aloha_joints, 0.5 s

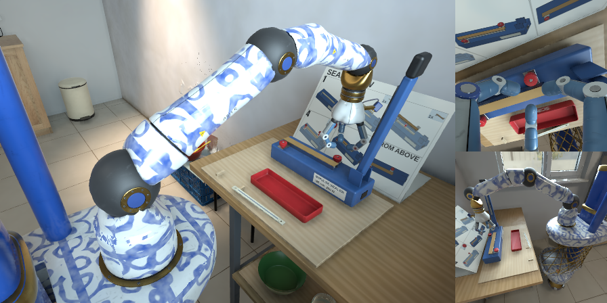R joints 4 55 7 53 -6 72 143, 673 -12 886, -1 1 -100, -79 -62 0, 33, tips 0 -25 132, 21 12 132, -21 12 132. Torso joints 479. Base. Camera -44 -425 1355, 50 68 -54, 80 -60 -1
[0.075, 0.958, 0.121, 0.932, -0.098, 1.261, 2.499, 0.23, 0.000, -0.025, 0.132, 0.021, 0.012, 0.132, -0.021, 0.012, 0.132, 0.479, 0.000, 0.000, 0.000]

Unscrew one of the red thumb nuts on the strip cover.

[0.072, 0.993, 0.112, 0.975, -0.095, 1.182, 2.498, 0.24, 0.000, -0.025, 0.133, 0.021, 0.012, 0.132, -0.021, 0.012, 0.133, 0.479, 0.000, 0.000, 0.000]
